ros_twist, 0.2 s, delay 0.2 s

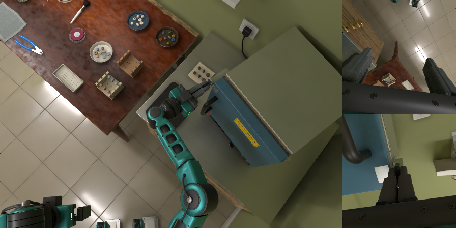R 658 -450 1196, 52 -84 -14, 85 52 2, 8. L 283 -27 1337, 0 0 -100, 0 100 0, 94. Camera 340 -304 2085, 25 -2 -97, -8 -100 0

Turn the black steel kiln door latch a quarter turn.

right_twist: {linear: {x: 0.000, y: 0.000, z: 0.000}, angular: {x: -0.02, y: 0.02, z: 0.00}}
right_gripper: {position: 0.023}
left_twist: {linear: {x: 0.000, y: 0.000, z: 0.000}, angular: {x: 0.00, y: 0.00, z: 0.00}}
left_gripper: {position: 0.094}
